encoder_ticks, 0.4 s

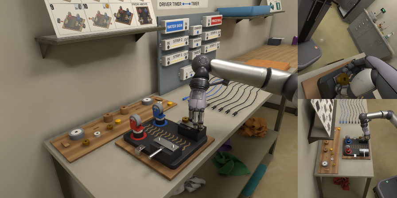R joints 148 96 43 102 -57 -97 -79, 350 -335 74, -1 -1 -100, -6 100 -1, 29, tips 12 19 104, 20 60 105, 6 60 105, -8 34 55. Torso joints 703. Base. Camera 247 249 426, 40 -82 -40, -91 -42 -5
3732,3146,2534,3214,1402,947,1148,29,12,19,104,20,60,105,6,60,105,-8,34,55,703,0,0,2048

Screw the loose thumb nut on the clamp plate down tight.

3630,2868,2467,3135,1467,796,534,19,12,23,104,20,55,105,6,56,105,-8,34,56,703,0,0,2048
